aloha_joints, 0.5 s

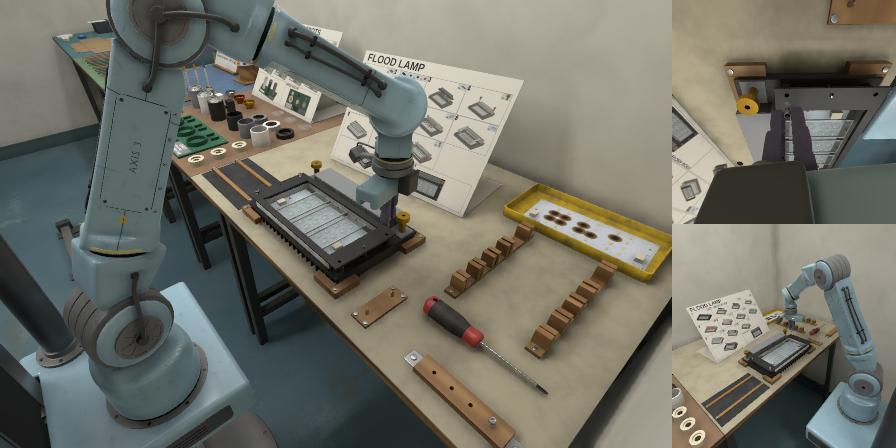R joints -11 22 -32 104 -6 68 34, 509 -105 101, 0 -1 -100, -98 -20 1, 8. Torso joints 337. Base. Camera 99 -479 499, 48 63 -61, 78 -63 -3
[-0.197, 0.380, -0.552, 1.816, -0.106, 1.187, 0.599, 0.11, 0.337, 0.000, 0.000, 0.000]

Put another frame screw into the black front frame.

[-0.194, 0.394, -0.545, 1.835, -0.081, 1.148, 0.603, 0.00, 0.337, 0.000, 0.000, 0.000]
